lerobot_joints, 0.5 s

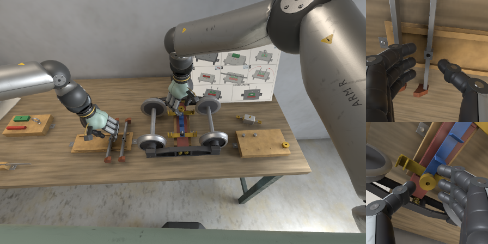R joints 108 -7 -133 69 -52 31 40, 605 20 128, 0 1 -100, -64 77 0, 32, tips 0 -26 144, 23 24 147, 0 24 146, -23 24 146. L joints 93 58 -113 101 -65 2 47, 499 321 63, 1 -12 -99, -7 99 -12, 32, tips 0 25 145, 23 -24 146, 0 -24 147, -23 -24 146. Torso joints 811. Base. Head 1 54. Camera 129 4 678, 58 1 -81, 2 -100 0
{"right_j1.pos": 107.5, "right_j2.pos": -6.6, "right_j3.pos": -133.0, "right_j4.pos": 68.5, "right_j5.pos": -51.8, "right_j6.pos": 31.4, "right_j7.pos": 40.0, "right_grip.pos": 26, "right_thumb_x.pos": 0.0, "right_thumb_y.pos": -25.7, "right_thumb_z.pos": 144.5, "right_index_x.pos": 23.0, "right_index_y.pos": 23.6, "right_index_z.pos": 146.8, "right_middle_x.pos": 0.0, "right_middle_y.pos": 24.3, "right_middle_z.pos": 146.4, "right_ring_x.pos": -23.0, "right_ring_y.pos": 23.7, "right_ring_z.pos": 146.2, "left_j1.pos": 92.6, "left_j2.pos": 57.6, "left_j3.pos": -112.8, "left_j4.pos": 101.4, "left_j5.pos": -64.6, "left_j6.pos": 1.9, "left_j7.pos": 47.0, "left_grip.pos": 25, "left_thumb_x.pos": 0.0, "left_thumb_y.pos": 25.5, "left_thumb_z.pos": 144.6, "left_index_x.pos": 23.0, "left_index_y.pos": -23.8, "left_index_z.pos": 146.2, "left_middle_x.pos": 0.0, "left_middle_y.pos": -24.1, "left_middle_z.pos": 146.6, "left_ring_x.pos": -23.0, "left_ring_y.pos": -23.7, "left_ring_z.pos": 146.2, "t1.pos": 811.0, "forward.pos": 0.0, "left.pos": 0.0, "turn_left.pos": 0.0, "pan.pos": 1.2, "tilt.pos": 54.1}

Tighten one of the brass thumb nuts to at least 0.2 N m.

{"right_j1.pos": 107.5, "right_j2.pos": -6.8, "right_j3.pos": -133.2, "right_j4.pos": 68.2, "right_j5.pos": -51.5, "right_j6.pos": 31.6, "right_j7.pos": -25.2, "right_grip.pos": 26, "right_thumb_x.pos": 0.0, "right_thumb_y.pos": -25.7, "right_thumb_z.pos": 144.6, "right_index_x.pos": 23.0, "right_index_y.pos": 23.1, "right_index_z.pos": 146.0, "right_middle_x.pos": 0.0, "right_middle_y.pos": 24.7, "right_middle_z.pos": 146.3, "right_ring_x.pos": -23.0, "right_ring_y.pos": 24.0, "right_ring_z.pos": 146.3, "left_j1.pos": 92.6, "left_j2.pos": 57.6, "left_j3.pos": -112.8, "left_j4.pos": 101.4, "left_j5.pos": -64.6, "left_j6.pos": 1.8, "left_j7.pos": 47.0, "left_grip.pos": 26, "left_thumb_x.pos": 0.0, "left_thumb_y.pos": 25.3, "left_thumb_z.pos": 144.7, "left_index_x.pos": 23.0, "left_index_y.pos": -23.9, "left_index_z.pos": 146.2, "left_middle_x.pos": 0.0, "left_middle_y.pos": -24.0, "left_middle_z.pos": 146.6, "left_ring_x.pos": -23.0, "left_ring_y.pos": -23.9, "left_ring_z.pos": 146.0, "t1.pos": 811.3, "forward.pos": 0.1, "left.pos": 0.0, "turn_left.pos": 0.0, "pan.pos": 1.3, "tilt.pos": 54.0}
